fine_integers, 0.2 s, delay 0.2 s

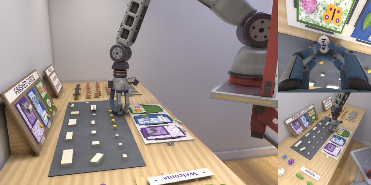R 743 195 15, 2 6 -100, -86 51 1, 18, tips 18 -17 147, 18 17 147, -18 9 144, -18 -10 144. Base. Camera 142 1018 351, 50 -83 -24, -86 -52 0
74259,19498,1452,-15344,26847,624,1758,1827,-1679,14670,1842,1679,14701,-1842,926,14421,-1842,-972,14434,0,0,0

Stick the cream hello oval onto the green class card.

74227,19420,2953,-15211,26873,515,248,1826,-1307,14530,1842,824,14430,-1842,970,14456,-1842,-939,14444,3,0,-1
